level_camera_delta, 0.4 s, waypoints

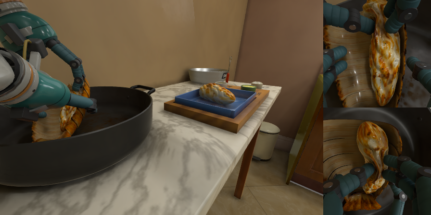R -215 68 326, 35 91 23, 89 -40 23, 11, tips 0 -12 144, 12 16 146, -12 14 145. L -209 112 293, -18 55 81, 98 8 17, 85, tips 0 51 145, 12 -50 147, -12 -52 147. Base. Head -46 20. Camera 1073, 0 34 94, 100 0 0

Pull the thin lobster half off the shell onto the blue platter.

R500499500500500501491t500523488i500481493m500486494 L521508509496496499501t500500500i500500500m500501500 B500500500
